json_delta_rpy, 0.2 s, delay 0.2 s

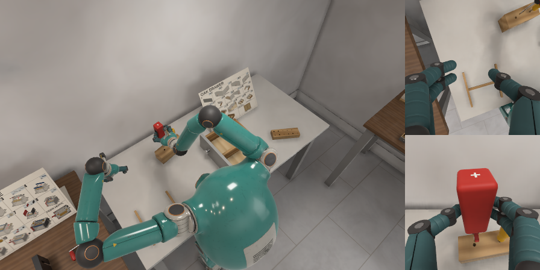R 565 26 257, 93 1 -36, 3 -100 4, 35, tips 0 -22 142, 12 30 147, -12 30 148. L 415 335 336, 27 -23 -93, -31 -94 14, 50, tips 0 34 145, 12 -33 147, -12 -33 147. Base. Camera -292 356 1403, 48 -35 -80, -61 -79 -2

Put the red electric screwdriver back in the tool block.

{"right": {"position": {"x": -1.4, "y": 0.5, "z": -5.9}, "grip": 0.15}}
